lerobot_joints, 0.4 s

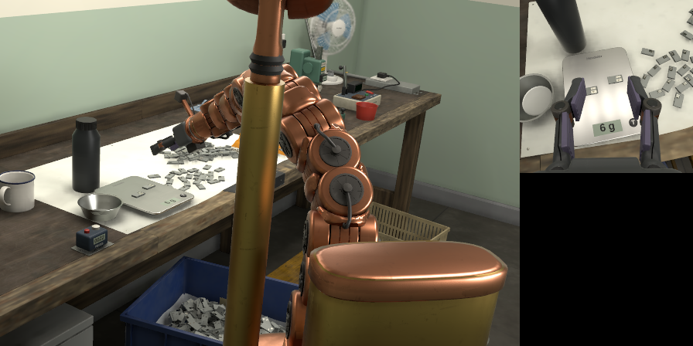R joints 13 14 -16 17 89 11 99, 816 196 908, 67 48 -57, 58 -81 0, 50. Torso joints 439. Camera -912 412 1488, 91 -25 -34, -23 -97 9
{"j1.pos": 13.4, "j2.pos": 13.9, "j3.pos": -16.5, "j4.pos": 17.4, "j5.pos": 89.0, "j6.pos": 11.3, "j7.pos": 98.6, "grip.pos": 52, "t1.pos": 439.3}

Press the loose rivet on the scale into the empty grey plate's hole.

{"done": true}
